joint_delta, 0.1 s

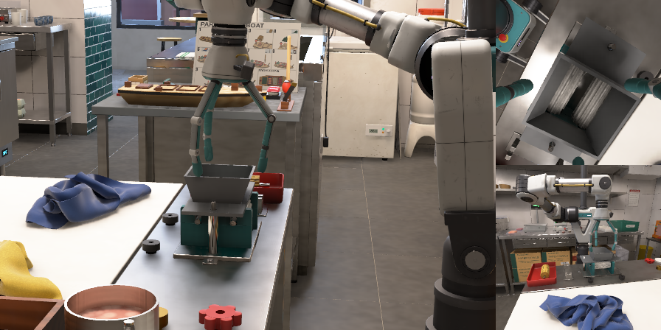R joints 116 20 -94 103 -73 88 -105, 431 56 989, 3 1 -100, 99 12 3, 118, tips 0 -65 200, 57 33 199, -57 33 200. Torso joints 269. Base. Camera 83 1391 1309, 22 -95 -23, -97 -23 2

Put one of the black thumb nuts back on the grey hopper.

R522507506509498484569480t500512500i489494500m510494500 T499 B500500500
